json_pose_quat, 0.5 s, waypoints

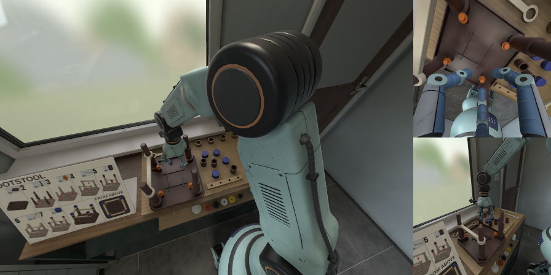R 414 214 185, -2 5 -100, -1 -100 -5, 42, tips 0 -29 146, 25 14 146, -25 15 146. Base. Camera 44 187 743, 63 -19 -75, -29 -96 0
{"arm": {"position": [0.414, 0.214, 0.185], "rotation": [0.025, -1.000, 0.007, 0.009], "gripper": 0.042, "thumb": [0.000, -0.029, 0.146], "index": [0.025, 0.014, 0.146], "middle": [-0.025, 0.015, 0.146]}, "base": [0.000, 0.000, 0.000]}

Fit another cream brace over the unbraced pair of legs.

{"arm": {"position": [0.413, 0.021, 0.147], "rotation": [0.015, -1.000, 0.003, 0.009], "gripper": 0.044, "thumb": [0.000, -0.030, 0.146], "index": [0.026, 0.015, 0.146], "middle": [-0.026, 0.015, 0.146]}}
